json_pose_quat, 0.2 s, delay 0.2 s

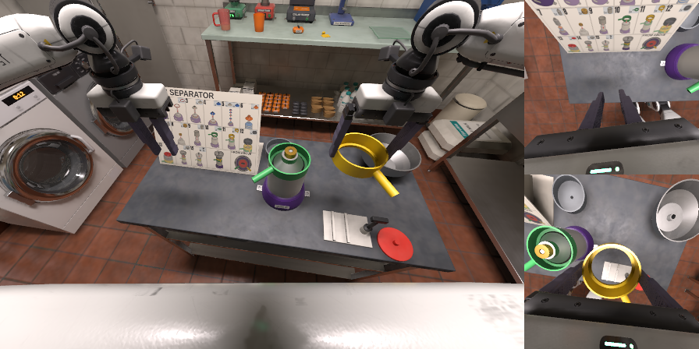R 447 -250 255, 0 -1 -100, -12 -99 1, 122. L 468 256 249, 1 0 -100, -3 -100 0, 35. Base. Camera 143 0 588, 58 0 -81, 0 -100 0
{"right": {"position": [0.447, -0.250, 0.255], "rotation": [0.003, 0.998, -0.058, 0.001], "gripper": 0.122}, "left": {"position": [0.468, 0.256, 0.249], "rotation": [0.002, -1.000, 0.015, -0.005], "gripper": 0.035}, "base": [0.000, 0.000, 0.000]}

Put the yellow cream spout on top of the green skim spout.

{"right": {"position": [0.466, -0.157, 0.284], "rotation": [0.000, 1.000, 0.025, 0.000], "gripper": 0.116}}
